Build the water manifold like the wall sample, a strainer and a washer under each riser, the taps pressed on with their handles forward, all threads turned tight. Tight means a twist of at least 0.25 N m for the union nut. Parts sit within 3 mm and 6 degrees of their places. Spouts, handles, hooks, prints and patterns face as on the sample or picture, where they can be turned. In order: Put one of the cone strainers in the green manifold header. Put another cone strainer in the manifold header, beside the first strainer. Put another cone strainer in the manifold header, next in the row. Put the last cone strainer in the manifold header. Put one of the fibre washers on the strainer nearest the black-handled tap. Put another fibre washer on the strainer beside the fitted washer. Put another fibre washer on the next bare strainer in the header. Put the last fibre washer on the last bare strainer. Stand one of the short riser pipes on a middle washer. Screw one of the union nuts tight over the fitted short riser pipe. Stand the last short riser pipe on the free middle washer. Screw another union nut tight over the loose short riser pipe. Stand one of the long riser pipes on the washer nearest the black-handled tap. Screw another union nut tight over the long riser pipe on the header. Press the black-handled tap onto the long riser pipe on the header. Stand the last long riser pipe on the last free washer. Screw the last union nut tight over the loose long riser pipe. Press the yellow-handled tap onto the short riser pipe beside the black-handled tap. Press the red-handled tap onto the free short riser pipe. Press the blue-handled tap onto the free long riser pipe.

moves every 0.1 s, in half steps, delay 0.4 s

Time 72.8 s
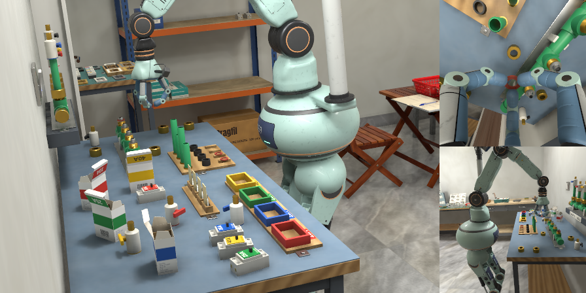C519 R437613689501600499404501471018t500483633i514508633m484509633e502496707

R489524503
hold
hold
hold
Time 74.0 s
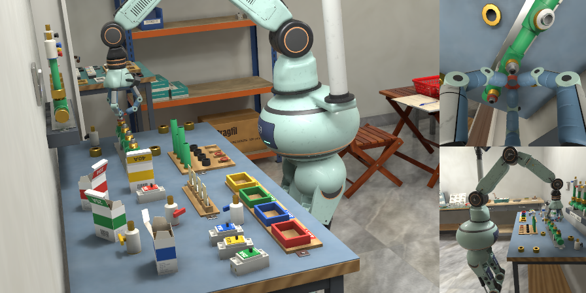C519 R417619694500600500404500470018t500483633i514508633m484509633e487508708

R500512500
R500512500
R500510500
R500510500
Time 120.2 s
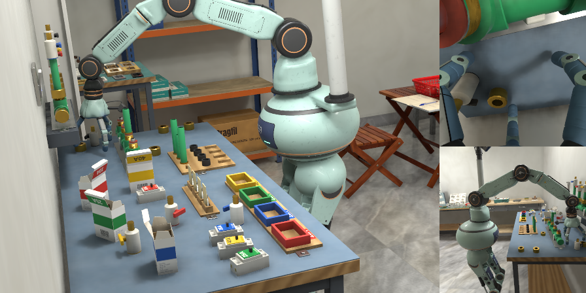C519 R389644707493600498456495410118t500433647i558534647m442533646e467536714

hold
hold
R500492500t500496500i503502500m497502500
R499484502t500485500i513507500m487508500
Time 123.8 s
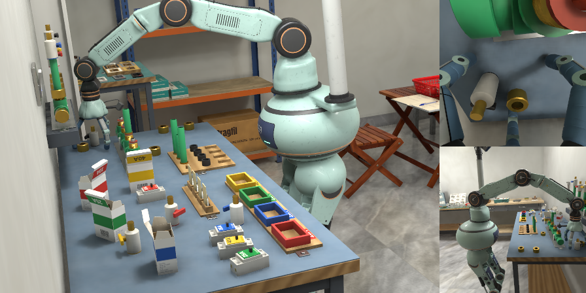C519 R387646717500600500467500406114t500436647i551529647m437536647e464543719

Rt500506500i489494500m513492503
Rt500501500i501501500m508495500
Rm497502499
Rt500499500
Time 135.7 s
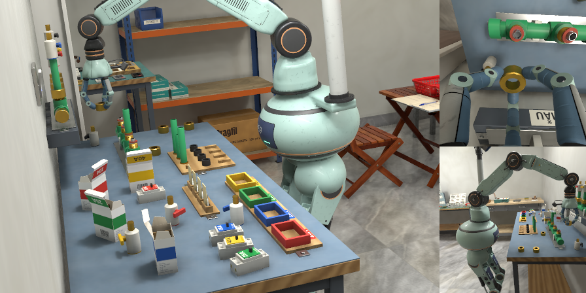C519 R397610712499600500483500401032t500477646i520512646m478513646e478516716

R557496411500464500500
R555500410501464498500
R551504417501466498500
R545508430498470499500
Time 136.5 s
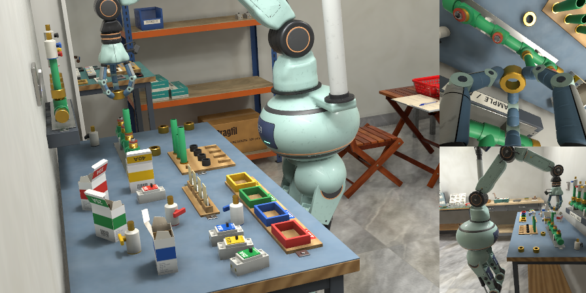C519 R419598679500600501534501406032t500477646i520512646m478513646e495502703

hold
hold
R502510501
R501522502
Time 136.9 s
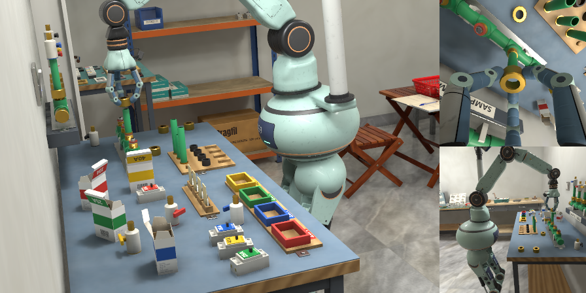C519 R423602673500600500543500410032t500477646i520512646m478513646e496502701

R501524502
R500520500
R500518500
R502516501
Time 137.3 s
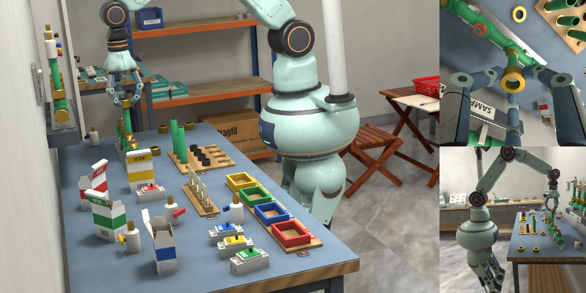C519 R423603673500600500543500410032t500477646i520512646m478513646e496502701

hold
hold
hold
R498500499
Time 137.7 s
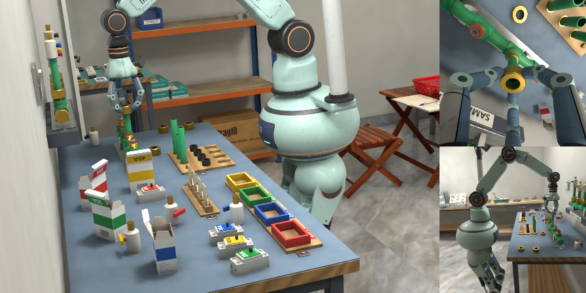C519 R423608673500600500543500410032t500477646i520512646m478513646e494503700

R498500501
R499502502
R500506500i475487486m527486485
R500510500
R500510500
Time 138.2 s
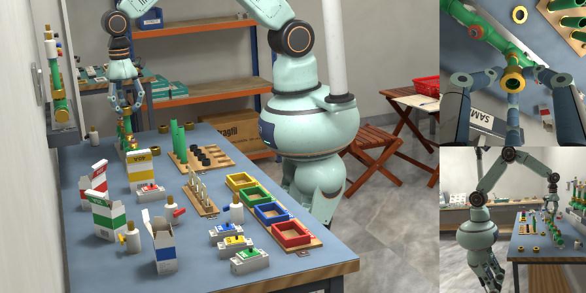C519 R423609673500600500543500409032t500477646i520512646m478513646e494503700

R500506500
hold
R500500500
hold
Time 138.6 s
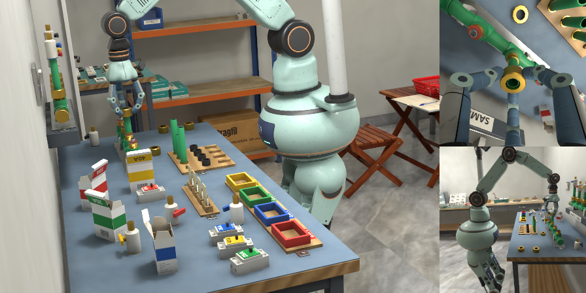C519 R423610673500600500543500409032t500477646i520512646m478514646e493504700

hold
R500510500
R500522500
R500536500
R500542500
R498536499
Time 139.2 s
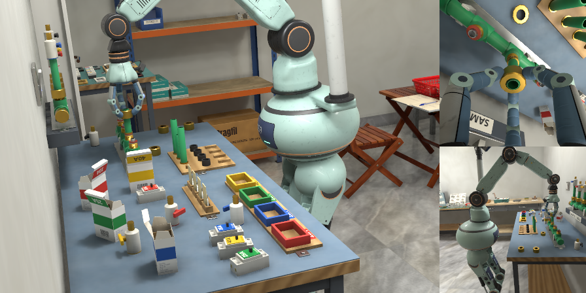C519 R423611673500600500543500409032t500477646i520512646m478514646e493504700

R501526498
R501514498
hold
hold
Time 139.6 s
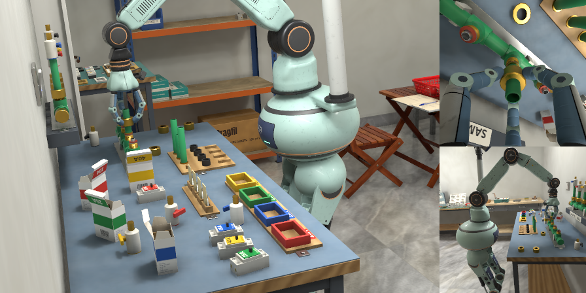C519 R423618673500600500543500409032t500477646i520512646m478514646e490507699

hold
R499500502
R501504504
R501508504m528486484
R499510502
R500510500
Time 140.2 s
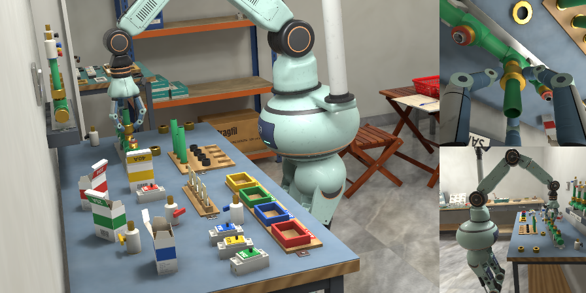C519 R423622673500600500543500409032t500477646i520512646m478514646e489509698

R500510500
R500510500
R500510500
R502506501
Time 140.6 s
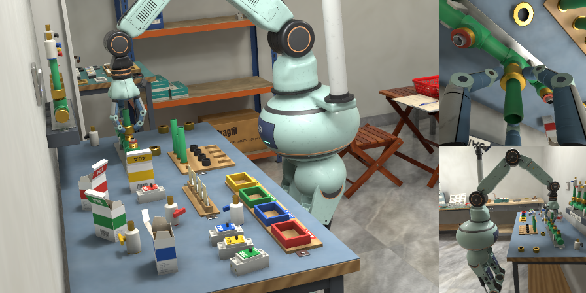C519 R423623673500600500542500409032t500477646i520512646m479514646e488509698

R502502501
R500500500
hold
hold
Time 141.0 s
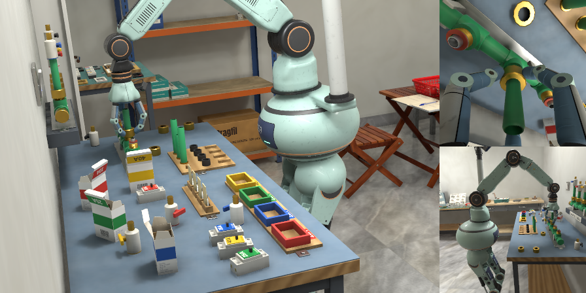C519 R423626673500600500542500409032t500477646i520512646m479514646e487510698

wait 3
R500500500500530500500t500519491i478488489m525487487
R500500500500564500500t500518492i479489490m524488488
R500500500500586500500t500517492i480490490m522488488
R500500500500598500500t500516493i480491491m521487489
R500500500500604500500i480492491m520487490
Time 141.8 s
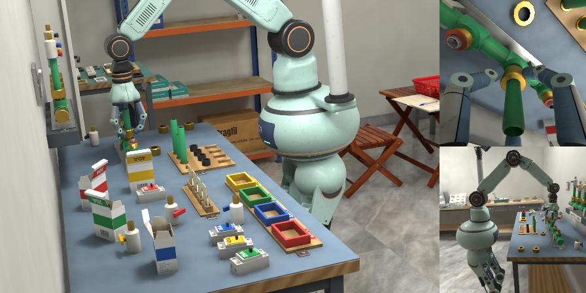C519 R423626673500600500540500408032t500477646i520512646m479515646e487510698

R500500500500606500500t500515493m519487490
R499500502500606500500
R499500502500606500500i481493491
R499500502500606500500
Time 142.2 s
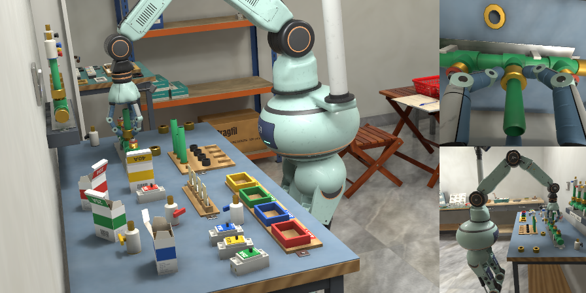C519 R423626673500600500474500403033t500477646i521512646m480516646e487510698

R498500501499606502500
R497500503499608502500
R499500504500608500500
R499500504500604500500
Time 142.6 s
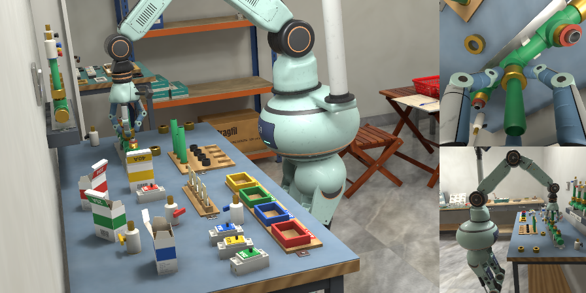C519 R423626673500600500412500452033t500478646i521513646m479515646e487510698

R499500504500604500500t501514494m518488491
R499500504500608500500i479493491
R498500506500606500500
R500500506500606500500t501515494i478493491
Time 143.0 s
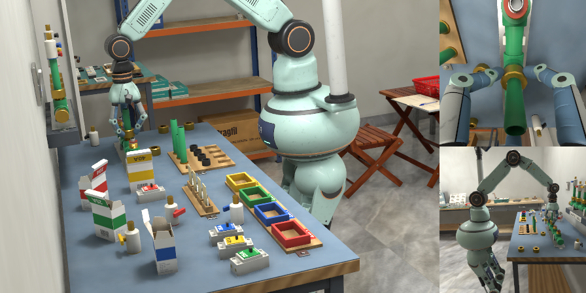C519 R423626673500600500405500530033t500477646i522513646m480515646e488510698

R500500506500606500500
R501500504500608500500
R503500505500606500500
R503500505500606500500
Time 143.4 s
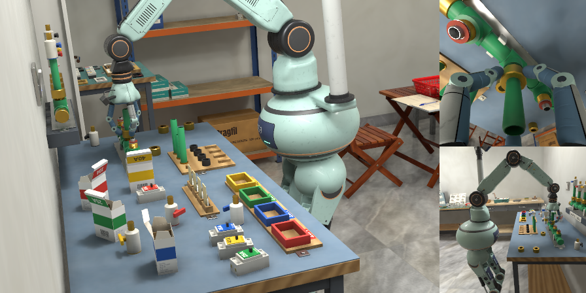C519 R423626673500600500455500589033t500476646i522512646m480514646e487511698

R503500505500602500500
R503500505500592500500
R503500503500576500500
R503500503501544498500
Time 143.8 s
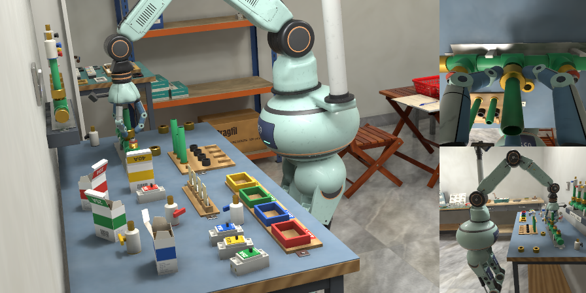C519 R423626673500600500534500594033t500476647i521512646m479513646e487510698

hold
hold
R502498501500500500500t501516493i481493491m520492490
hold
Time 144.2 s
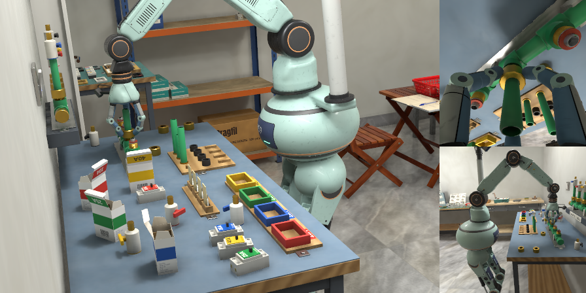C519 R423626673499600500583501556032t500476647i520512646m478512646e487510698

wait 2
R503500503500496500500t501513494i484493493m517492492
R503502503500490500500t500506498i493497497m508497497
R503502503500464500500t500499500i501500500m500501500
R503500503502436499500t500497500i503501500m498502500
R502500501502414499500t500496500i505502500m496503500
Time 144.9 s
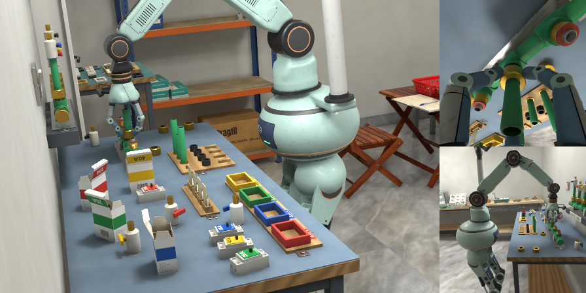C519 R423626673500600500585500553033t500476647i520513646m478513646e487511698

R500500500500398500500t500496499i506503500m495503500
R500500500500394500500t500497499m497501500
R500500500500392500500t500498500m499500500
R500500500500394500500i501500500
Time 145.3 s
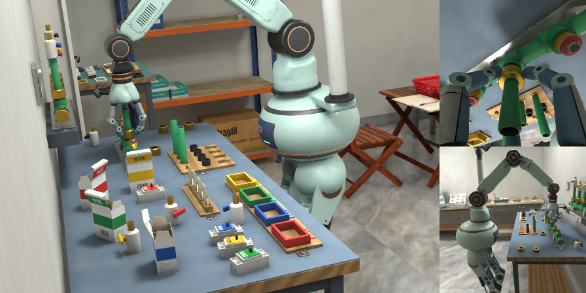C519 R423626673500600500568500573037t500473647i521513646m477514646e487511698

R500500500500392500500
R500500500500392500500t500501500
R500500500500394500500
R500500500500394500500
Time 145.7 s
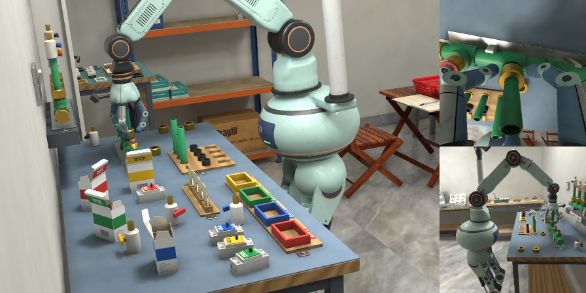C519 R423626673500600500496500600046t500469646i526516646m473516646e487511698

R500500500502394499500
R500500500502392499500
R500500500500394500500
R500500500500392500500
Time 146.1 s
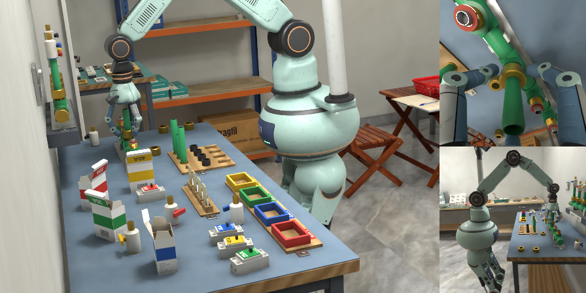C519 R423626673500600500424500566046t500469647i527516646m473516646e487510698

R500500500500394500500
R500502500500392500500
R500500500500392500500
R500500500502394499500
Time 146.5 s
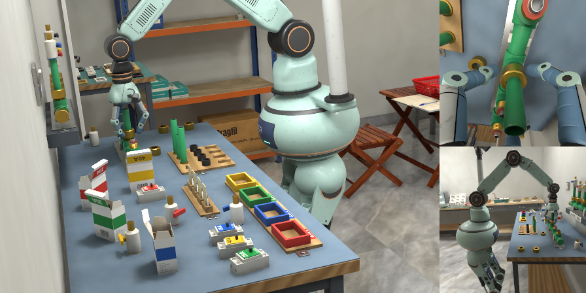C519 R423626673500600500401500489046t500469647i527516646m473516646e487510698

R500500500502394501500
R500500500500392500500
R500500500500392500500
R500500500500392500500
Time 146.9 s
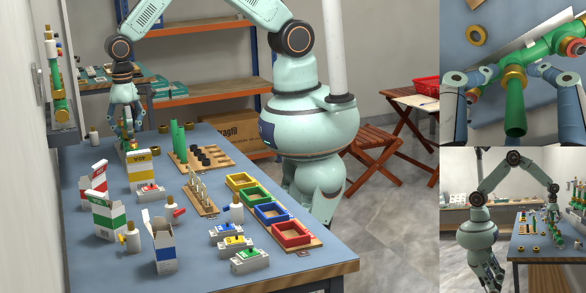C519 R423626673500600500439500421046t500469647i527516646m473516646e487510698

R500500500500392500500
R500500500502396501500
R500500500502394501500
R500500500500394500500
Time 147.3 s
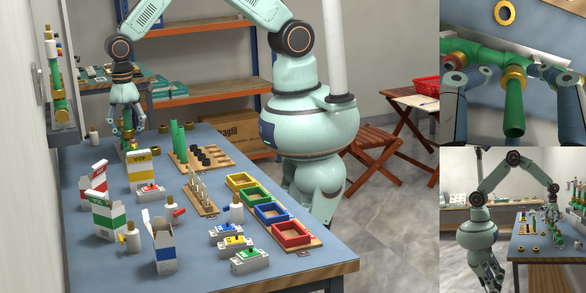C519 R423626673500600500515500401046t500469647i527516646m473516646e487510698

R500500500500394500500
R500500500500404500500
R500500500502422501500
R500500500502458501500
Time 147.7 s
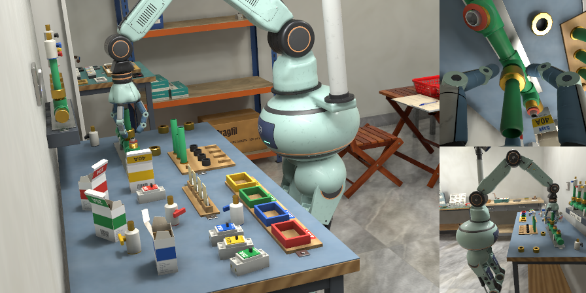C519 R423626673500600500582500443046t500469647i527516646m473516646e487510698

R500500500500486500500
hold
hold
Rt500505500i496498500m504498500
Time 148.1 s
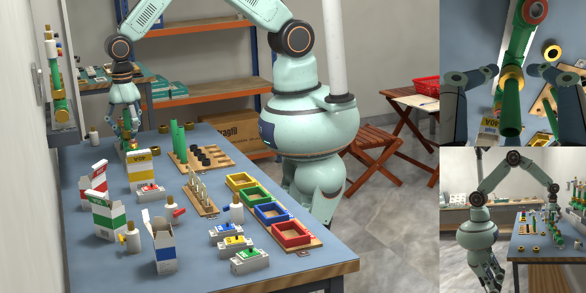C519 R423626673500600500599500510046t500469647i527516646m473516646e487511698

hold
Rt500505500i496498500m504498500
Rt500501500i496498500m504498500
Ri496498500m504498500
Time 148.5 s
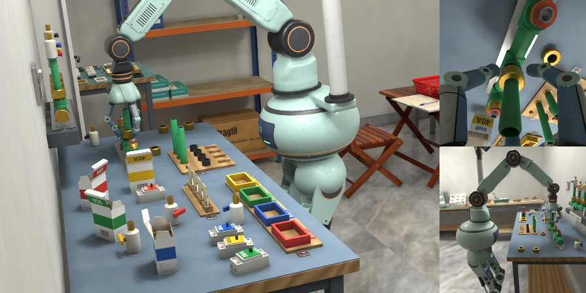C519 R423626673500600500599500516046t500469647i527516646m473516646e487511698

Ri496498500m499500500
Ri496497500m499500500
Rt500507498i494496498m508495497
Rt500511496i489494495m515492494
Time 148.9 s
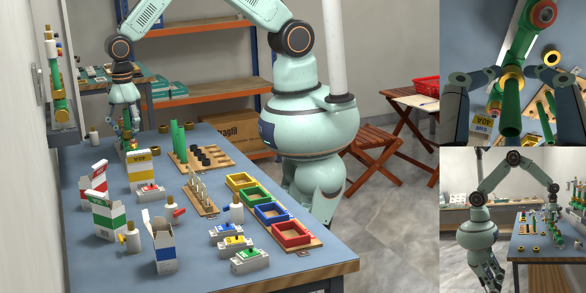C519 R423626673500600500599500516037t500474647i522513646m477514647e487510698

Rt500512495i488493493m516491493
R500500500500504500500
R500500500500532500500t500511496i488493494
R500500500500562500500m514491494
R500500500500586500500
R500500500500602500500
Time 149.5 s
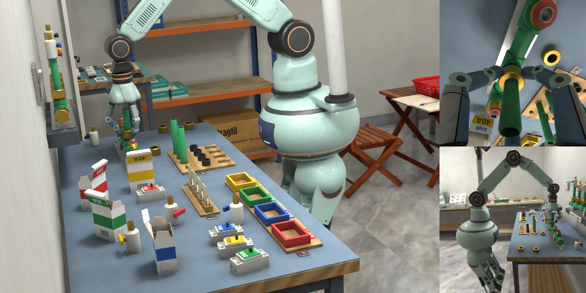C519 R423626673500600500599500516033t500475646i519511646m478513646e487511698

R499500502500606500500t500511496i487493494m514490493
R499500502500608500500
R499500502500606500500t500512495i485492492m516488492
R499500502500608500500t500514494i483490491m518487490
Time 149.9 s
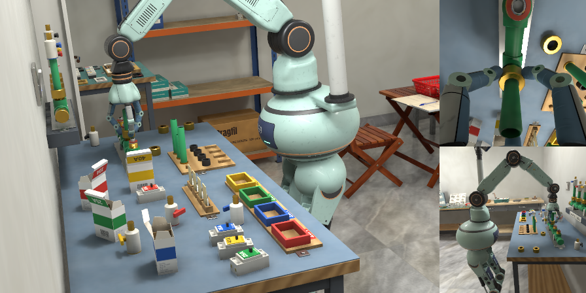C519 R423626673500600500597500474033t500475646i520511646m479513646e487511698

R499500502500610500500i482490490m519487490
R499500502500608500500
R499500504499608502500
R499500504499608502500
